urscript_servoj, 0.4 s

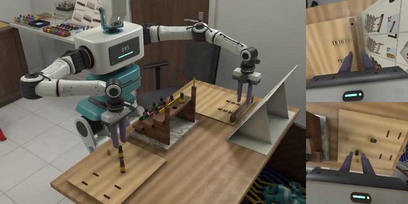R joints 106 66 -106 115 -85 86 -137, 405 -310 101, 0 0 -100, 8 -100 0, 34. L joints 97 31 -116 42 111 -81 102, 619 367 72, 0 0 -100, 100 7 0, 36. Torso joints 343. Base. Camera 1242 -1005 922, -58 64 -51, 75 66 -3
servoj([1.8434, 1.1589, -1.8534, 2.0056, -1.4853, 1.4954, -2.3949]) # right
rq_move(186) # right
servoj([1.6995, 0.5449, -2.0203, 0.7332, 1.9291, -1.4067, 1.7727]) # left
rq_move(184) # left
set_torso([0.343])
set_base([0.000, 0.000, 0.0000])

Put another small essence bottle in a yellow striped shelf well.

servoj([1.8112, 1.1605, -1.8658, 2.0120, -1.5169, 1.4636, -2.3875]) # right
set_base([0.000, 0.000, 0.0002])
